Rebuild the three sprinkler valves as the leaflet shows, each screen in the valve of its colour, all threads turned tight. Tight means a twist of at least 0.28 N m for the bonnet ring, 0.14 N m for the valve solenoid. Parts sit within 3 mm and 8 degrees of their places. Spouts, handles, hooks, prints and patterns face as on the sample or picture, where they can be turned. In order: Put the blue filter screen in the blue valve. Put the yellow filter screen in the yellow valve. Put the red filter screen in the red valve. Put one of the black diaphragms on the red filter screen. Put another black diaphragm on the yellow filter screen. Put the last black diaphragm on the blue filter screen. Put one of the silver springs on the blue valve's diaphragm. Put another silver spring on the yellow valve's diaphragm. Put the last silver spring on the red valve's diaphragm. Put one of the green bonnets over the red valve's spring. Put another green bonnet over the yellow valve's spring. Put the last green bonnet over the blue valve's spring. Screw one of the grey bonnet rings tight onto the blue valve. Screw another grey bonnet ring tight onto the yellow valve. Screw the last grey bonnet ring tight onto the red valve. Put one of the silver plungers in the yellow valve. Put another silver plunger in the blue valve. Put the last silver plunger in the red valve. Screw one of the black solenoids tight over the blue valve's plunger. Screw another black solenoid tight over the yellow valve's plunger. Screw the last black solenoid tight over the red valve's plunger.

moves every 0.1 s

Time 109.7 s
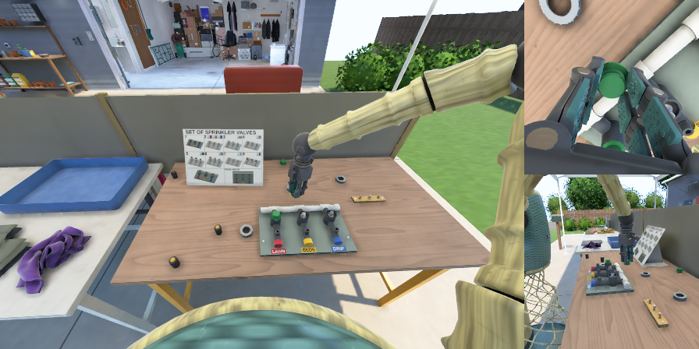C541 R538638383500600501550501414027e615507326 E500541

R516491454499500500500e522485472
R514494460e519489476
R511498468e514492482
R508501478
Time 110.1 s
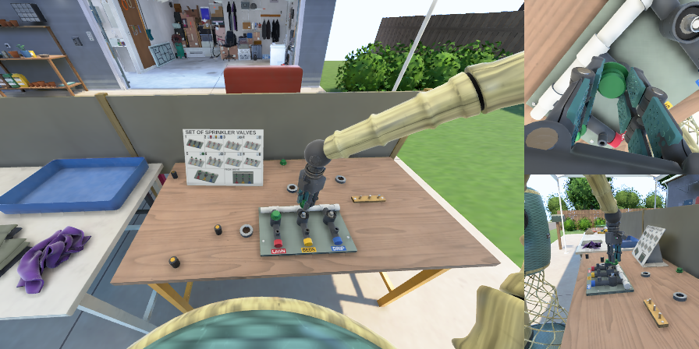C541 R544636366500600501550501414027e623502316 E500541

R505504488
R502503495
hold
hold
R499500500
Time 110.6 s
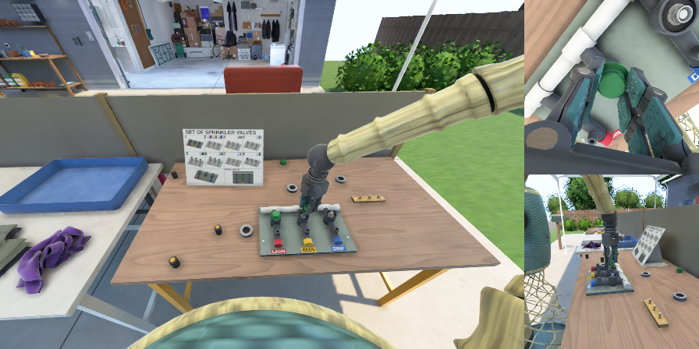C541 R545637362500600500550500414027e624501315 E500541

R498501499
R496502498
R495502497
R495502497
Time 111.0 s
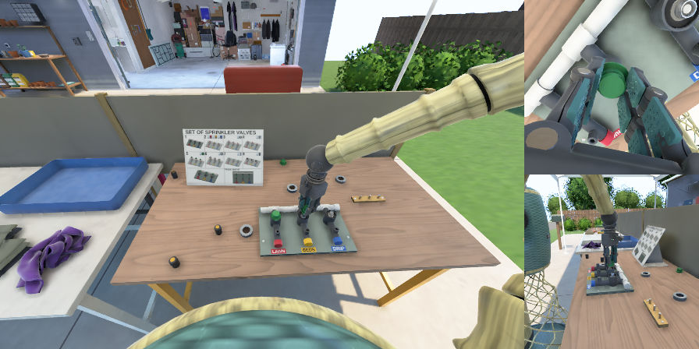C541 R544637361500600500550500414027e623501315 E500541

R495502498
R496502498
R497503498
R498504498
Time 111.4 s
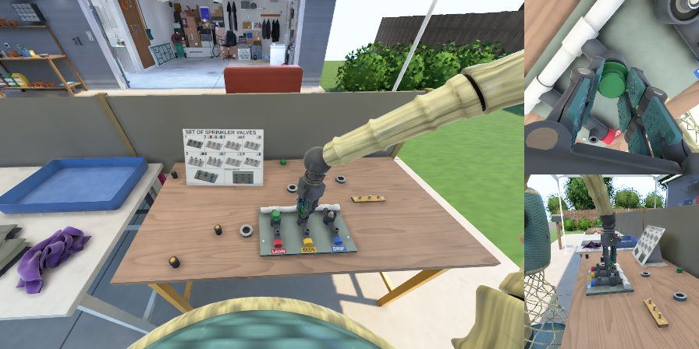C541 R542639360500600500550500414027e621501317 E500541

R499505499e501505504
R500506500e502505504
R500506500e500504503
R500506500e498502503
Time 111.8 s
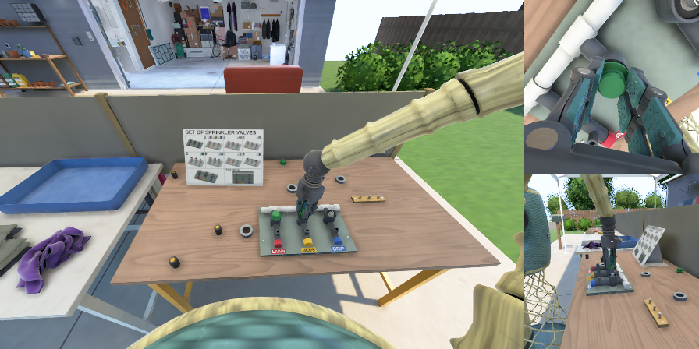C541 R542641360500600500550500414027e621502318 E500541

R500505500
R500505500
R499505500
hold
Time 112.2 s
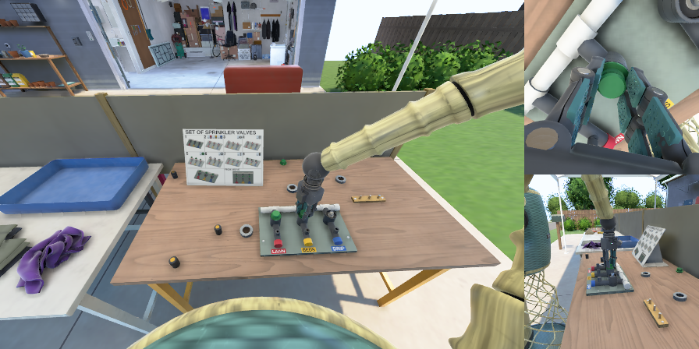C541 R542643360500600500550500414028e619503320 E500541

R500500500
hold
hold
hold
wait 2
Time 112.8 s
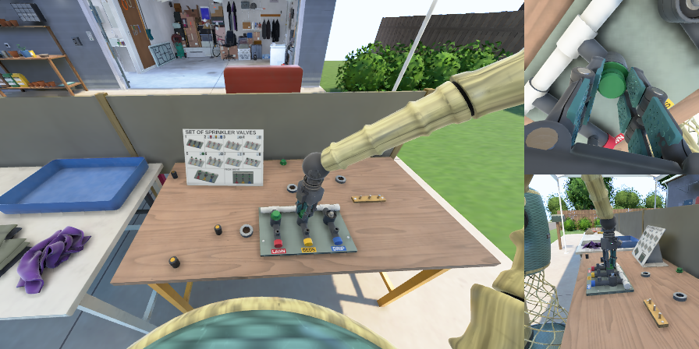C541 R542643360500600500550500414027e620503320 E500541

R500500500500500500510
hold
hold
hold
R499498500
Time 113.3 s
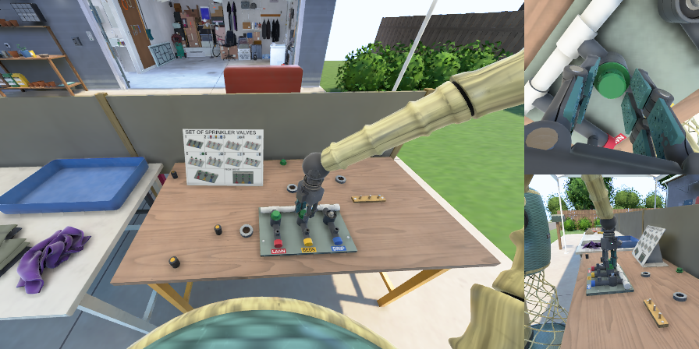C541 R542643360500600500550500414038e620503320 E500541

R499489500
R499482503500501501507
R498482516500503501500e505499495
R497487531499505500500e498504505
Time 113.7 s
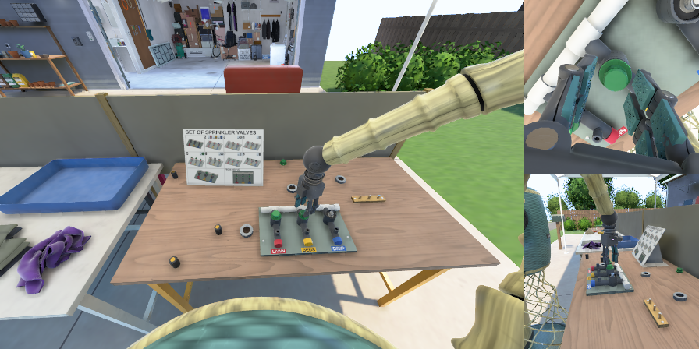C541 R542637363499600500548501413045e621501317 E500541

R496496545499506500500e490508515
R495503551500506500500e486513522
R495506553501506499500e484516525
R495507554501506499500e482517525
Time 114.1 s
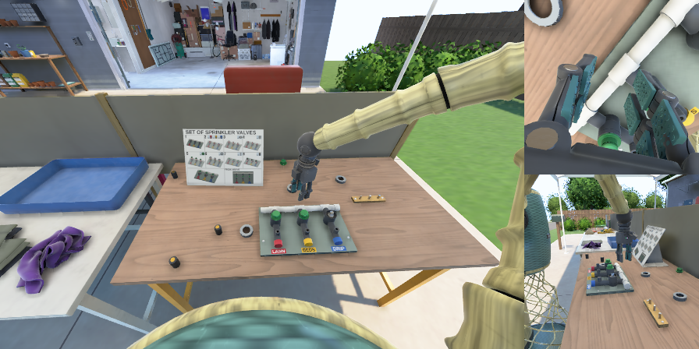C541 R540637384500600499540499408045e616507326 E500541

R494508554501506500500e481518525
R494508554501506500500e481519525
R494508554501506500500e480521525
R495508554501506500500e479522524
